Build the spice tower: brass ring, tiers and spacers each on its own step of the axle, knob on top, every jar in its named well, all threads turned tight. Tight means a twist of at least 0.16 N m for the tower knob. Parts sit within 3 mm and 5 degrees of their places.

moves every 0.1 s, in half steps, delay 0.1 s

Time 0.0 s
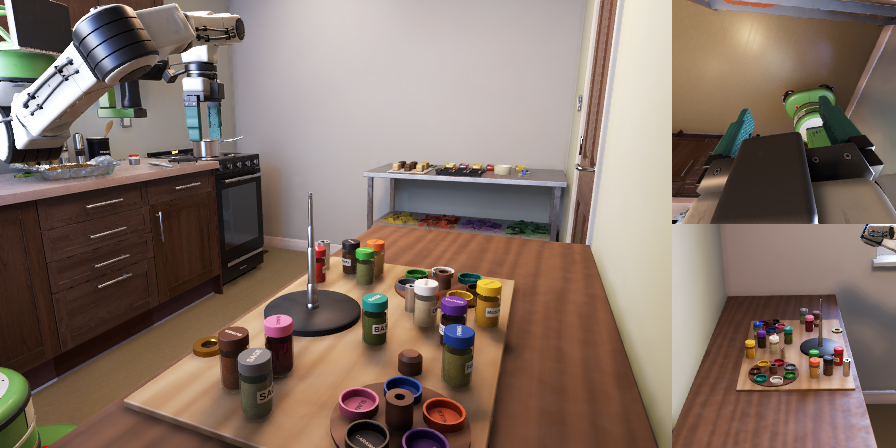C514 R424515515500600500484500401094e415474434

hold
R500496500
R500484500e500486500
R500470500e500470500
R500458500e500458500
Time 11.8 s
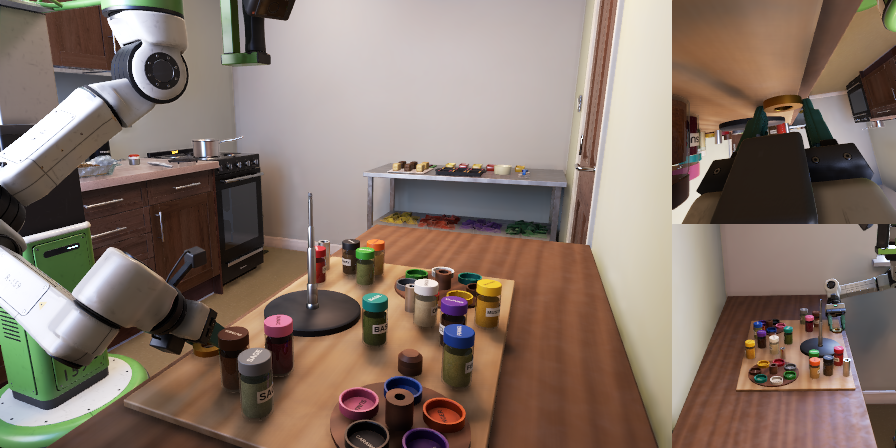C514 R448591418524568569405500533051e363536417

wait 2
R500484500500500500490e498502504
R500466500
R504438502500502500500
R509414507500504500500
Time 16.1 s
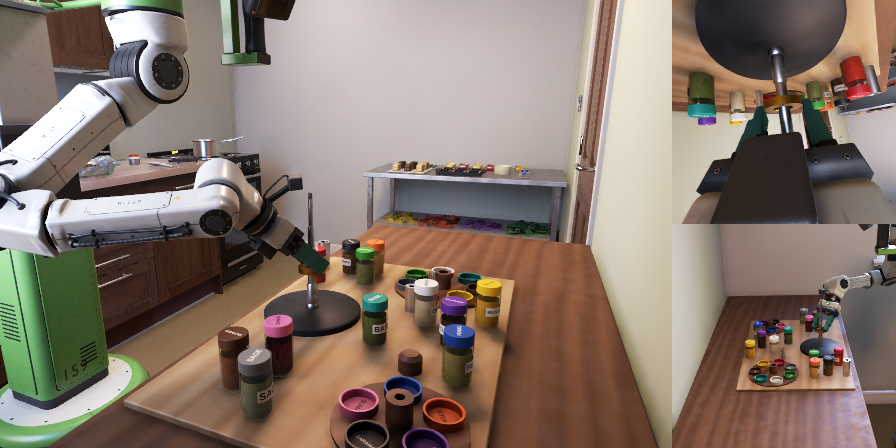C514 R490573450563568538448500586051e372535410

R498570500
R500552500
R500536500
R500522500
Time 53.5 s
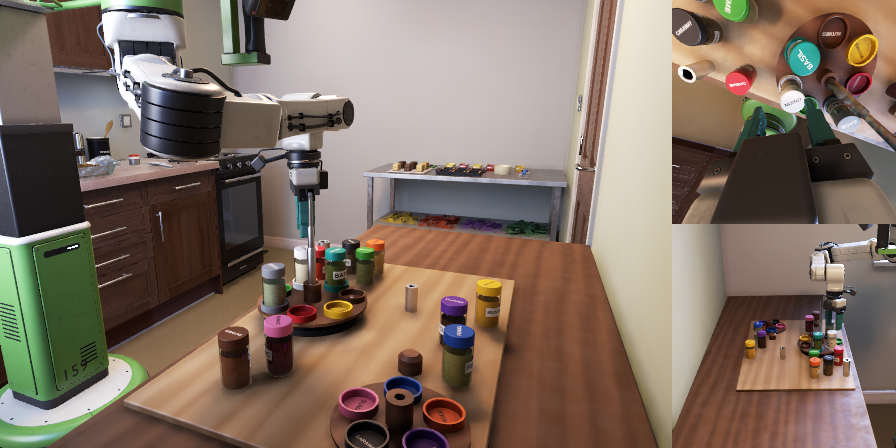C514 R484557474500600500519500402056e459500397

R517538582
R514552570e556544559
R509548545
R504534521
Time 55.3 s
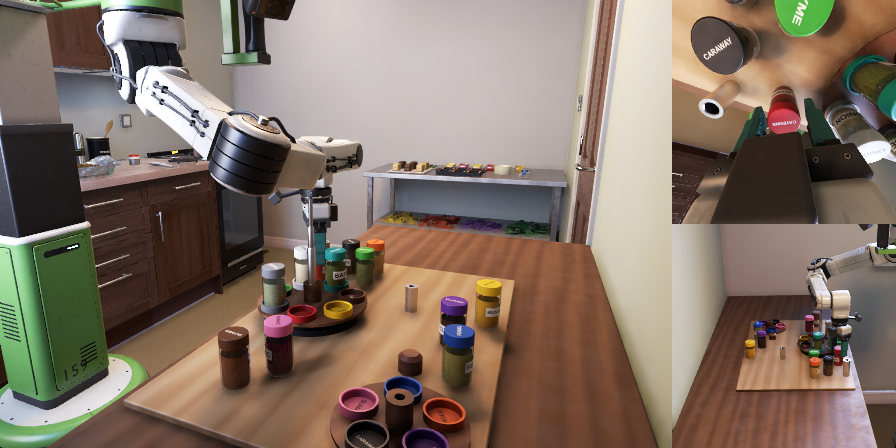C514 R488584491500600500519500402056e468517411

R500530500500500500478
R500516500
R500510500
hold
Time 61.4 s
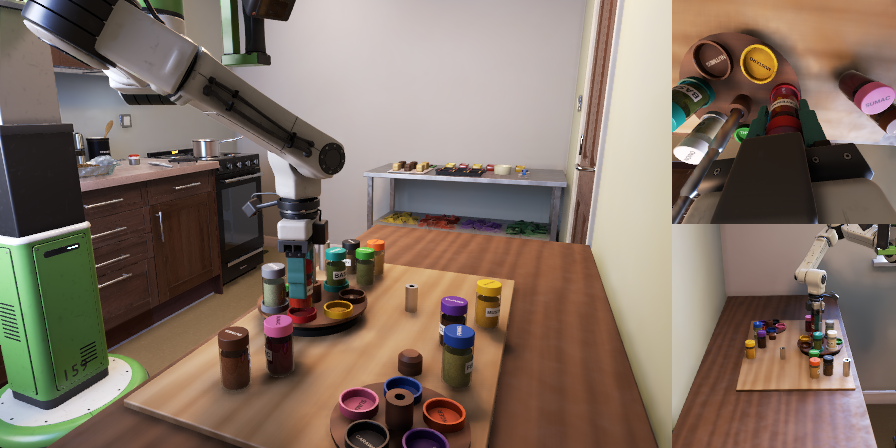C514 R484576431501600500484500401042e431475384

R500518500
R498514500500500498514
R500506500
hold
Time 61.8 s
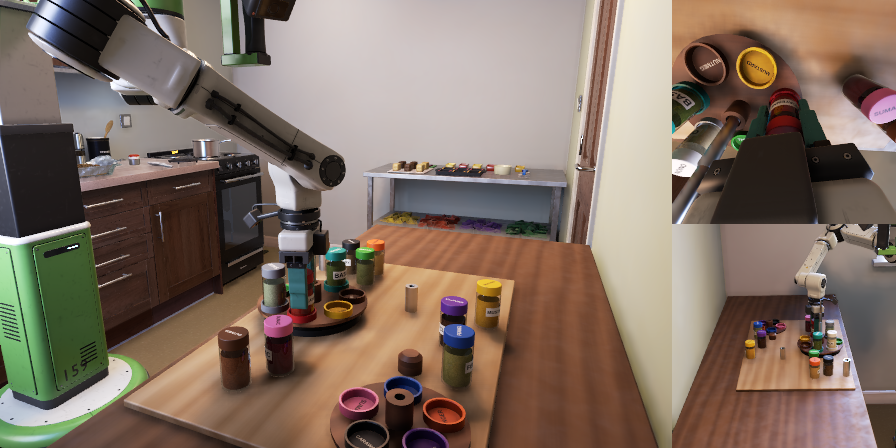C514 R484580431502600500484500401042e431477384

hold
hold
hold
hold
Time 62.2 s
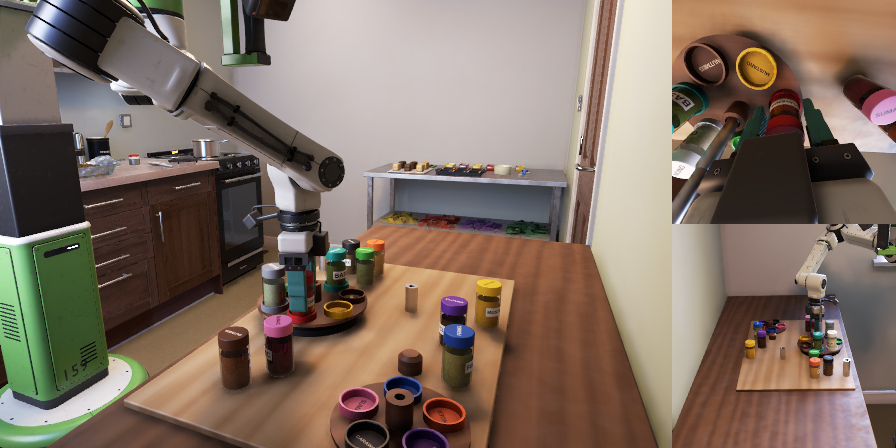C514 R485580431502600500484500401056e431477384

hold
R498486500
R500468500
R500440500
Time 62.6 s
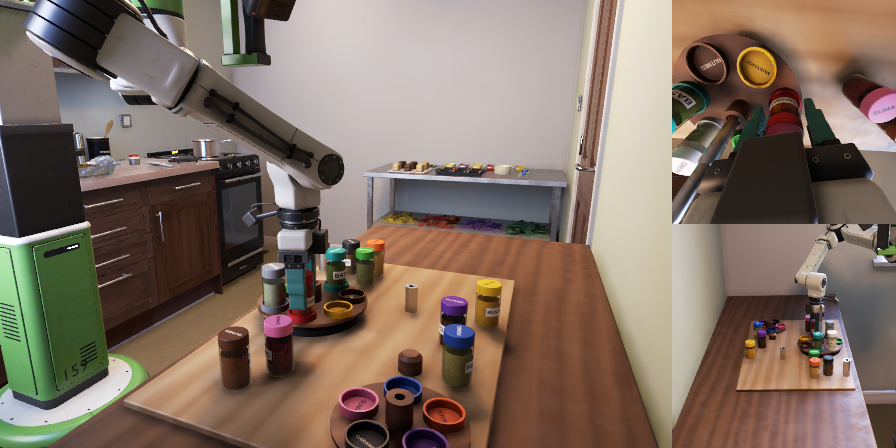C514 R485577431502600500484500401056e430474384

R498418502
R493402505500500502500
R487398509500502502500
R476402519502504504500
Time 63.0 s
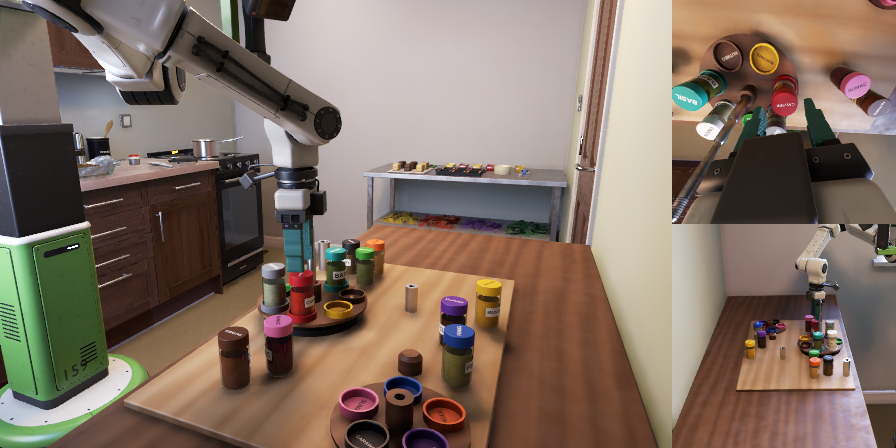C514 R483557432502600500484500401056e425460386

R458412531501504506500e461456506
R442436548501506508500e470486501
R430464562503510510486
R429490574503510512500
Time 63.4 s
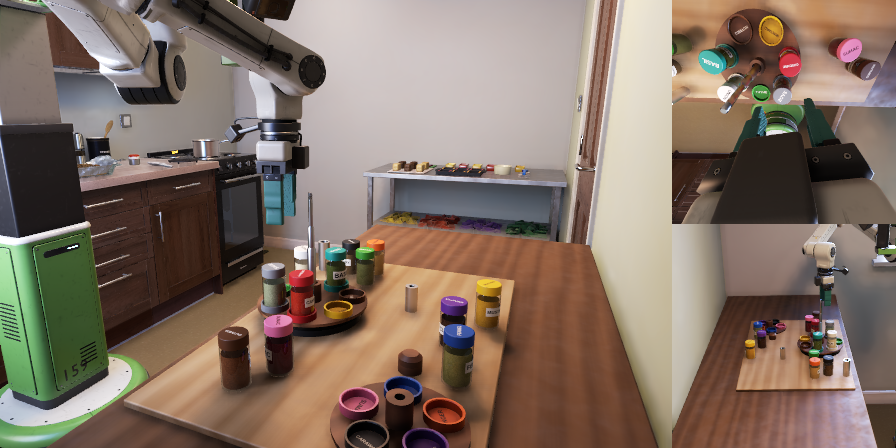C514 R472543441496600501479500402056e420453387

R434508583503510512500
R445516592505510513500
R458516598505510513500
R480514602505510513500
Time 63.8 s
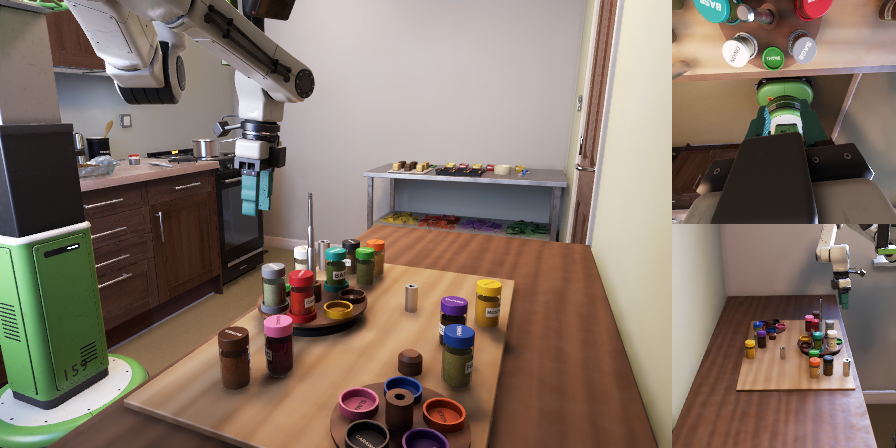C514 R460546460488599503472500404042e435455389

R500514605505510513500
R520516603505510511500
R537516597505512511500
R550518590505512511500
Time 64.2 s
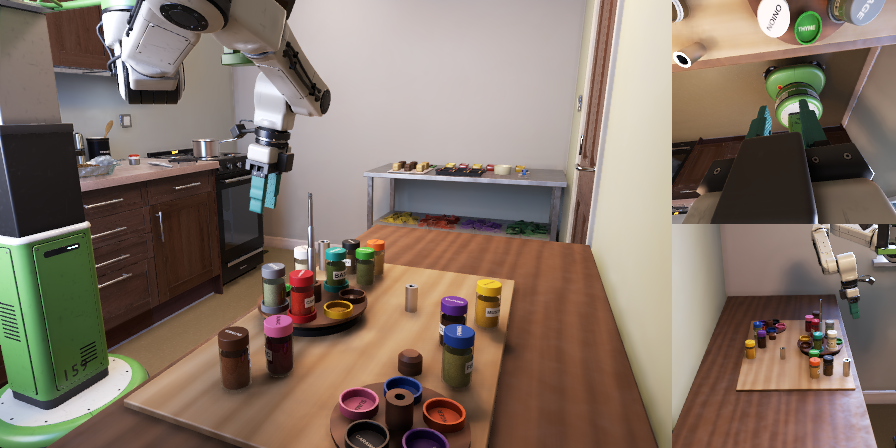C514 R465550484479597508463500407042e463464400

R561520586505510511500
R565524580507510511500
R570528575507510509500
R570534571505510509500
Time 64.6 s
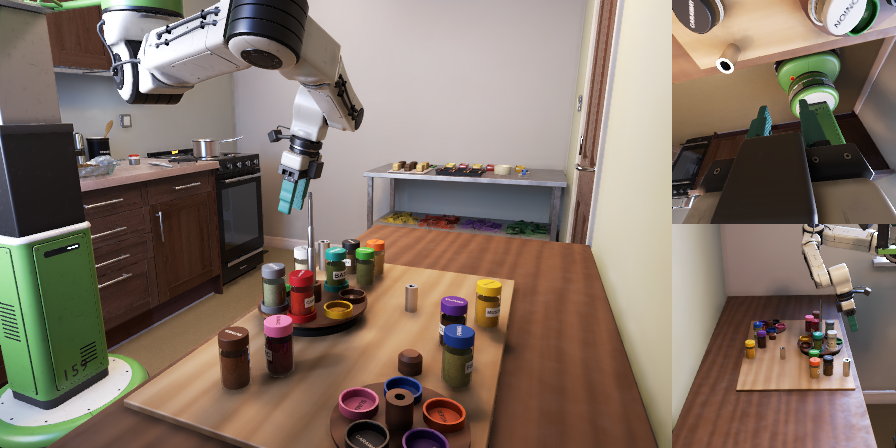C514 R479555501472595513456500410042e480475413

R569540566505508509500
R560552555505508507500
R549558542505508505500
R531550526502504502500
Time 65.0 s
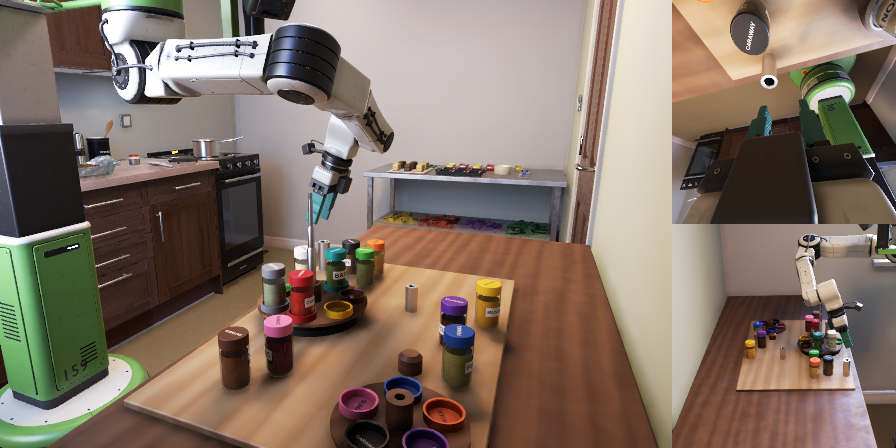C514 R490565511468593518452500412042e489487424

R513534512
R504518502
R502508498502502500500
Re500496500
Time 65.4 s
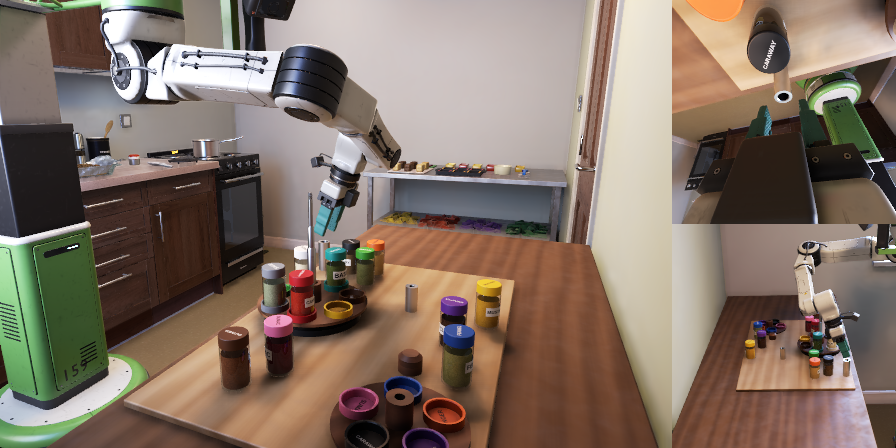C514 R492570513467593518451500413042e490490426

hold
hold
hold
hold
R500510500
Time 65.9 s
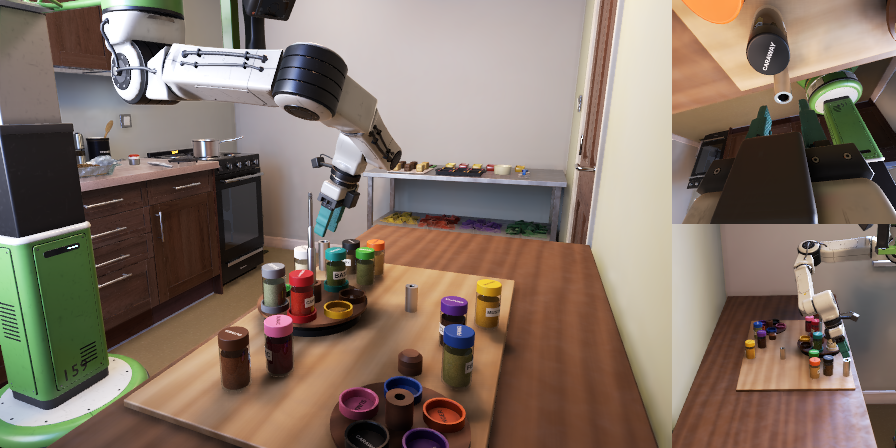C514 R491570513467593518451500413042e490489426

R500522500
R500538500
R500546500
R500542500
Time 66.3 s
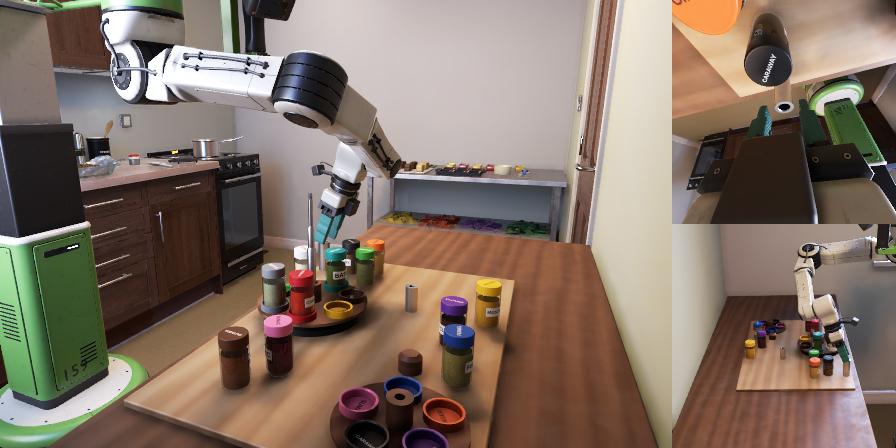C514 R492577513467593519451500413042e490494427

R498528500500500498478
R500516500
R500508500
hold
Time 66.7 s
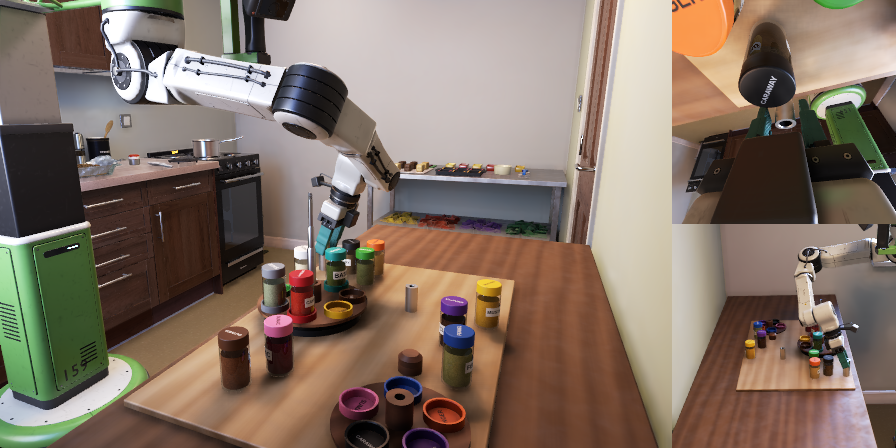C514 R492582513468593519451501413042e490496428

R500500500
hold
hold
hold
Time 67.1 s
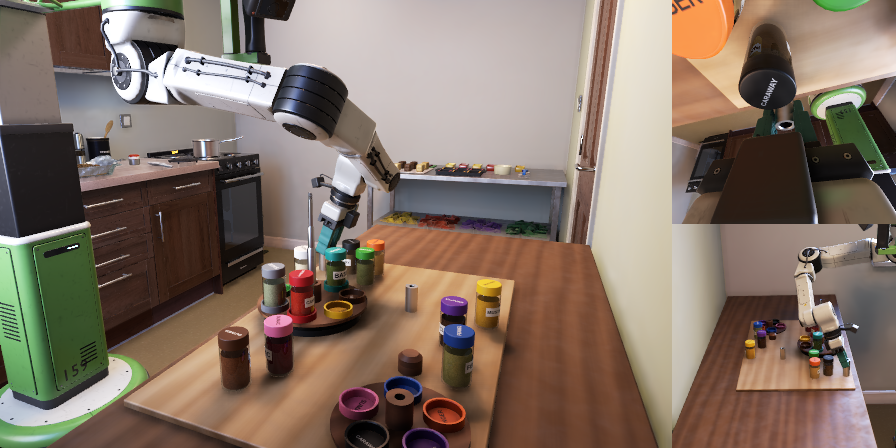C514 R492582513468593519451500413027e490497428

hold
R500500500500500500490
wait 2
R500486500
R498468500
R499438494
R499416488500504500500
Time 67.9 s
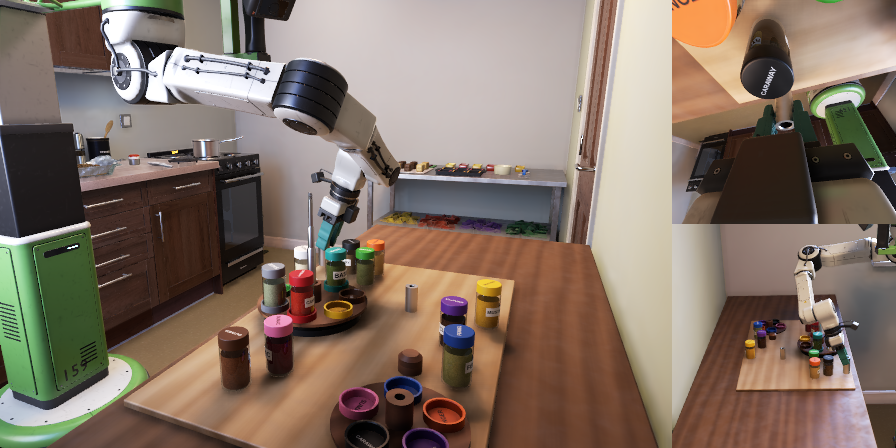C514 R492575512468593519451501413027e489492426

R497406473500512502500
R497406459500516502500
R496408445500520500500
R495412437500524500500
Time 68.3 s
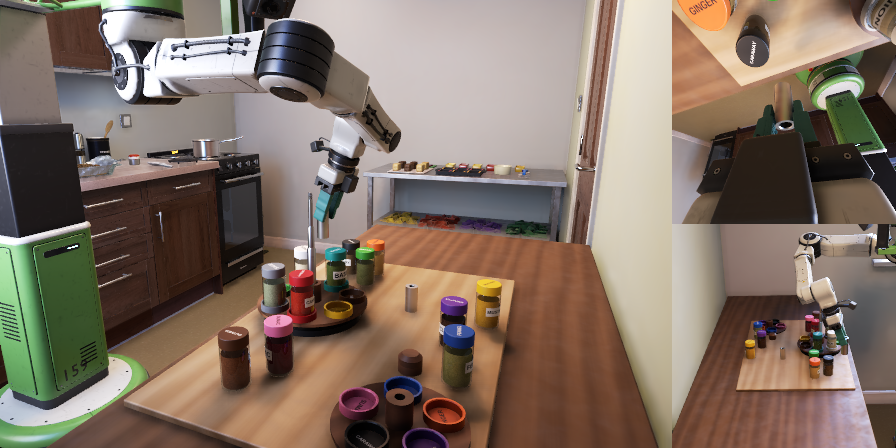C514 R491555504470593522442500419027e482479416

R494418433500526502500
R494422429500528502500
R494426427500530500500
R495428423500530500500
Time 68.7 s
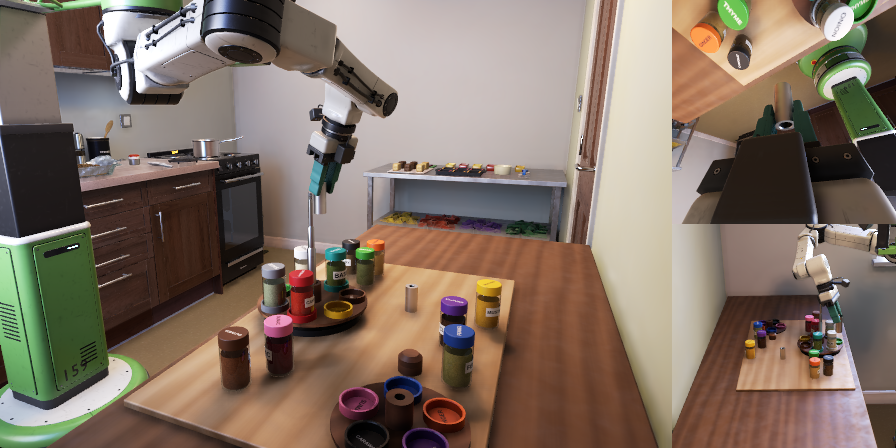C514 R490538489475593528426501433027e466468401

R495430421500530502500
R493432419500530502500e400454456
R493434419500532500500
R494436417500532500500
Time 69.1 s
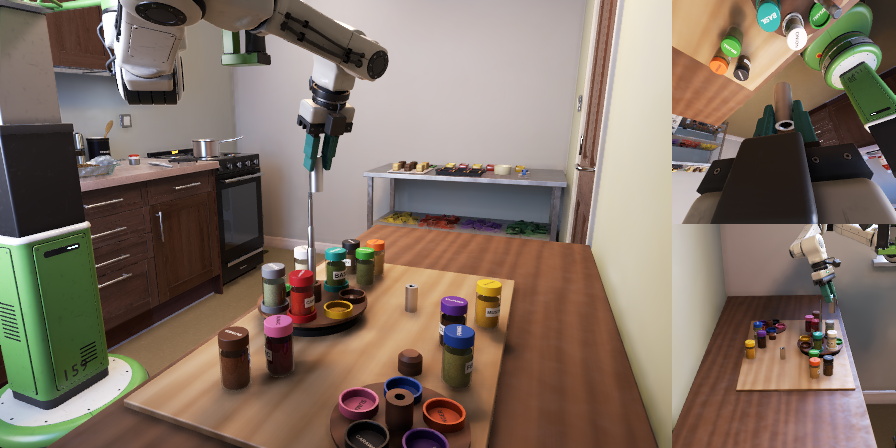C514 R489524472482593533412500452027e444459391

R496442413500534500500
R496452411500534500500
R495478423500530500500
R495502439500524502500
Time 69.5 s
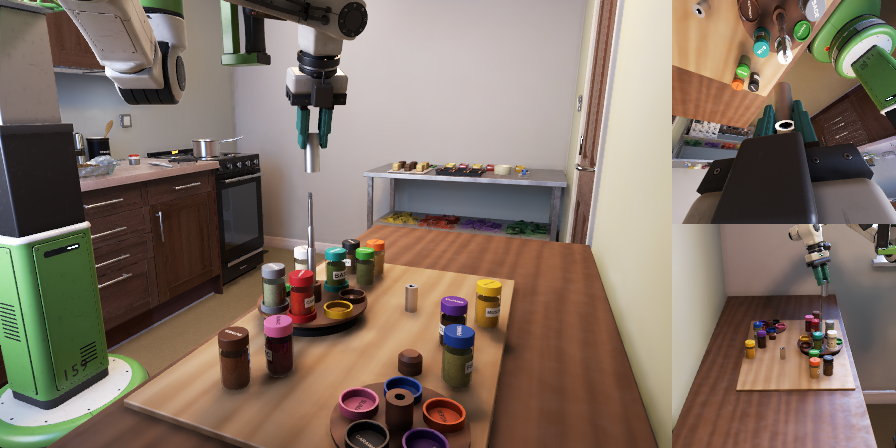C514 R488514454491593536403501474027e424455387

R498518464500514502500e470502495
R500524484500506500500e488504497
R500518496e498506498
R500508498e502506500
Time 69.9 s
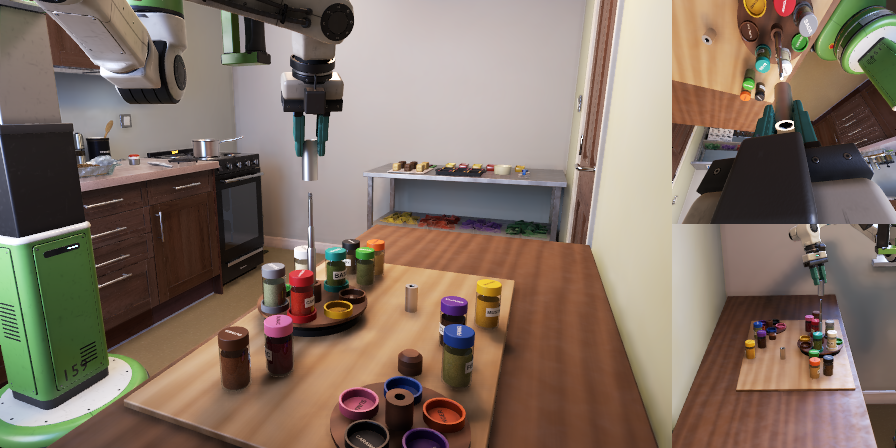C514 R488518449493593537402500481027e420456386

R500502500498500500500
hold
hold
hold
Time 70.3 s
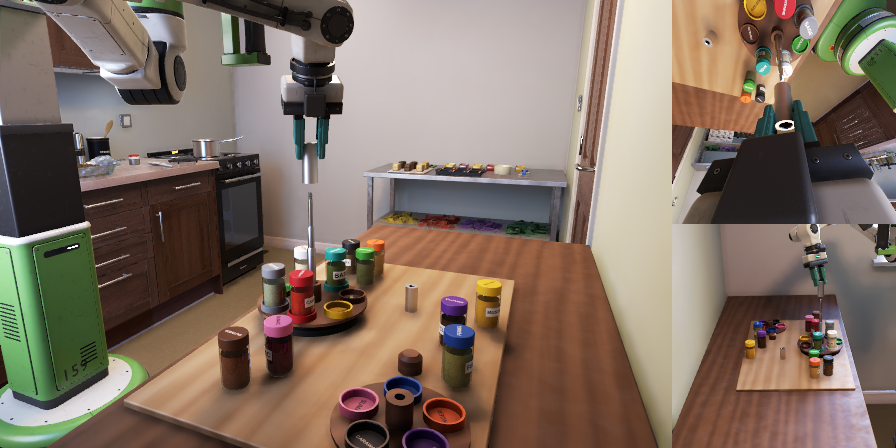C514 R488519448493593536402500481027e420456386

hold
R498512500
R498526500
R500540500
R500548500
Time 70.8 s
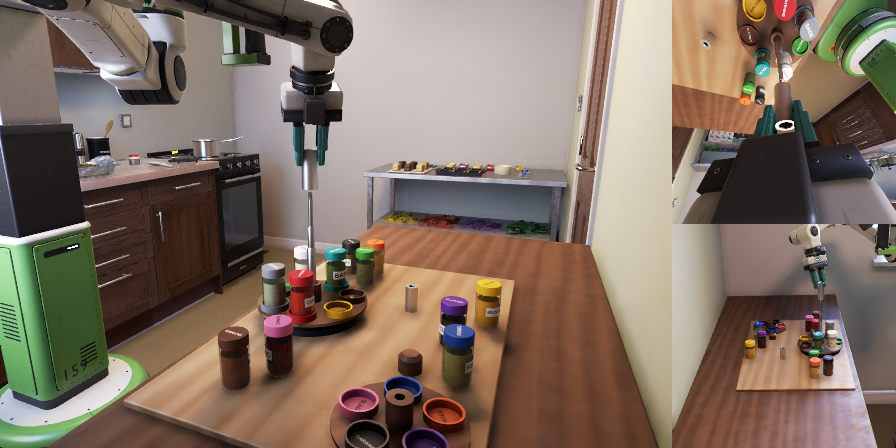C514 R488524448493593536402500481027e421459385

R500560500
R500570500
R500576500
R500572500
